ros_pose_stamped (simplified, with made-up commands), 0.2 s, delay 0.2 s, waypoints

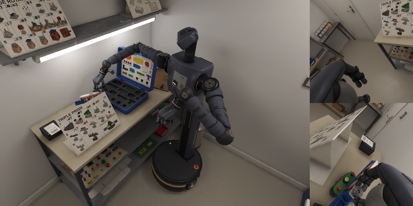R 474 -557 211, 0 0 -100, 99 11 0, 17, tips 14 31 124, 24 64 125, 6 62 124, -10 41 58, -21 40 52. L 438 202 389, -1 0 -100, -94 34 1, 21, tips 15 -29 125, 24 -65 125, 7 -65 125, -10 -41 66, -21 -39 60. Base. Camera 995 766 1192, -50 -58 -64, -77 64 2
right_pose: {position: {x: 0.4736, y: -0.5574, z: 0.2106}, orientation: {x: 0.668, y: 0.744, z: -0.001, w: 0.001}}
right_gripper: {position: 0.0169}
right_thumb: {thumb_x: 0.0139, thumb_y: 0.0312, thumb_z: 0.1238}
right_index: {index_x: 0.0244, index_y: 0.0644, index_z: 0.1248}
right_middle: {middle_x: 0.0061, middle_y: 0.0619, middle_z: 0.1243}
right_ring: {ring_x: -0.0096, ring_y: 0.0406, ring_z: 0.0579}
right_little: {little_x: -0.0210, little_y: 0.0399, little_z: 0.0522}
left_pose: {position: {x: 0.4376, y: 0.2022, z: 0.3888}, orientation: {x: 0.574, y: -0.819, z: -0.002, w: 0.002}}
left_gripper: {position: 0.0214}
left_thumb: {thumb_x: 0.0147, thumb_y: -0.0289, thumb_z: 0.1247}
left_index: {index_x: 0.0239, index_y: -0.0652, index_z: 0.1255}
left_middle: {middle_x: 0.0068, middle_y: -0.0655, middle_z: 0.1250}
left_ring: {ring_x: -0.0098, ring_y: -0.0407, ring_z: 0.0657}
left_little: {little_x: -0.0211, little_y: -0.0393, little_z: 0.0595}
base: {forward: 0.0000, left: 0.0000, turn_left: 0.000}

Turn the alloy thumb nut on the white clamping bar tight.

right_pose: {position: {x: 0.4738, y: -0.5567, z: 0.2111}, orientation: {x: 0.838, y: 0.546, z: -0.002, w: 0.000}}
right_gripper: {position: 0.0032}
right_thumb: {thumb_x: 0.0178, thumb_y: 0.0479, thumb_z: 0.1186}
right_index: {index_x: 0.0227, index_y: 0.0561, index_z: 0.1224}
right_middle: {middle_x: 0.0059, middle_y: 0.0551, middle_z: 0.1213}
right_ring: {ring_x: -0.0097, ring_y: 0.0406, ring_z: 0.0577}
right_little: {little_x: -0.0209, little_y: 0.0404, little_z: 0.0515}
left_pose: {position: {x: 0.4378, y: 0.2022, z: 0.3889}, orientation: {x: 0.576, y: -0.817, z: -0.002, w: 0.002}}
left_gripper: {position: 0.0224}
left_thumb: {thumb_x: 0.0146, thumb_y: -0.0284, thumb_z: 0.1249}
left_index: {index_x: 0.0241, index_y: -0.0656, index_z: 0.1249}
left_middle: {middle_x: 0.0068, middle_y: -0.0653, middle_z: 0.1249}
left_little: {little_x: -0.0217, little_y: -0.0394, little_z: 0.0590}
